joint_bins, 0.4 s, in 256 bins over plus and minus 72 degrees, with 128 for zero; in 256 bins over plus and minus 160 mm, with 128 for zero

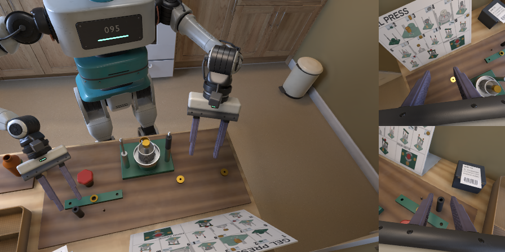R joints 31 74 -54 126 -157 45 59, 517 -282 111, 77 16 -62, 20 -98 0, 44. L joints 78 23 -46 83 -117 102 16, 605 115 299, 37 -22 -91, -51 -86 0, 58. Torso joints 382. Base. Camera 840 -124 860, -48 35 -81, 44 89 12

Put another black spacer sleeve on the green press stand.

123 118 126 116 118 123 128 88 128 128 128 128 128 128 128 116 128 128 128 128
